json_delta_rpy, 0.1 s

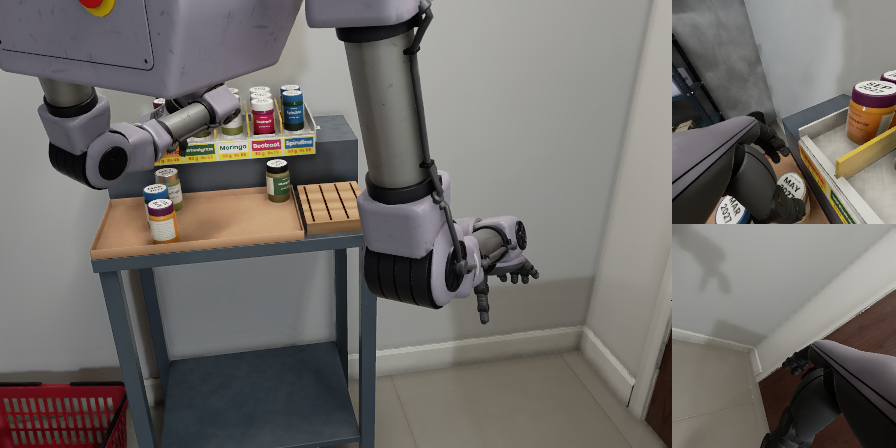R 514 -245 741, 18 -21 -96, 98 -6 20, 96, tips 15 -12 123, 26 105 124, 5 106 125, -16 106 122, -40 102 103. L 441 483 918, 32 22 -92, 58 -82 0, 56, tips 15 -11 124, 24 -83 126, 5 -82 125, -11 -40 66, -27 -38 59. Base. Camera -425 -476 1365, 76 46 -45, 51 -86 -2

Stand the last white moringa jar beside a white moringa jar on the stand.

{"left": {"position": {"x": -1.3, "y": 0.3, "z": -5.6}, "rotation": {"roll": 0.3, "pitch": -0.4, "yaw": 0.2}, "grip": 0.59}}
